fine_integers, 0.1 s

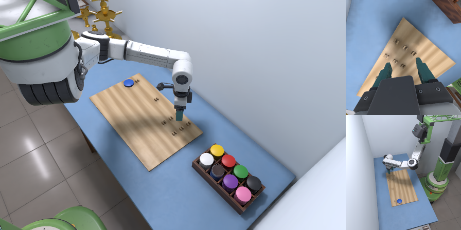R 747 22 124, 0 0 -100, -69 -72 0, 68. Base. Camera 279 -462 935, 42 47 -78, 77 -64 3
74731,2179,12359,29173,-11658,3,6754,0,0,0

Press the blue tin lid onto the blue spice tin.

74355,7841,11810,29202,-11657,-26,6754,3,0,1
